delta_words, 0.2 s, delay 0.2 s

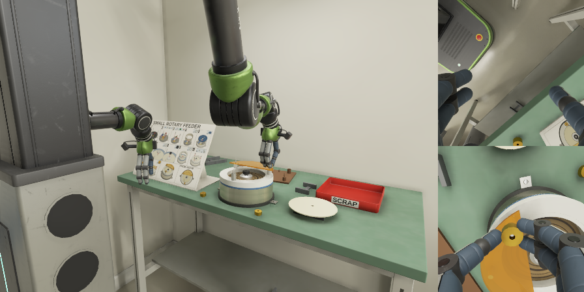R 195 270 976, -3 100 -4, -67 -5 -74, 16, tips 0 -18 145, 12 15 147, -12 15 147. L -273 306 943, 0 100 0, 0 0 100, 88, tips 0 53 146, 12 -52 147, -12 -52 147. Base. Camera 409, 0 20 98, 100 1 0

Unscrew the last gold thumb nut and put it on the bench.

R right 1 near 2 cw 41 open 14t500494500i500508500m500508499 L right 0 open 1t500500500i500500500m500500500 B500500500
